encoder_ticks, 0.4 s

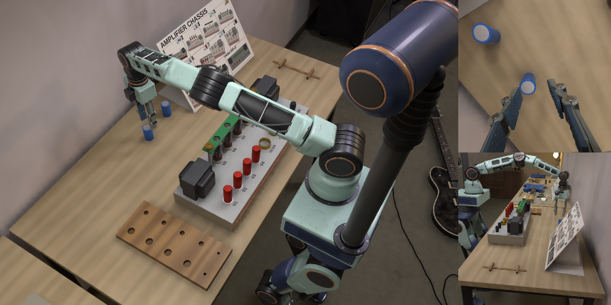R joints -16 68 -41 51 40 72 90, 696 0 931, -1 0 -100, -96 28 1, 49. Torso joints 415. Base. Camera -76 718 2040, 32 -52 -79, -85 -52 0
1864,2827,1585,2630,2498,2869,3075,49,415,0,0,2048

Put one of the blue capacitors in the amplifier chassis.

1886,2862,1598,2566,2500,2873,3062,49,415,0,0,2048
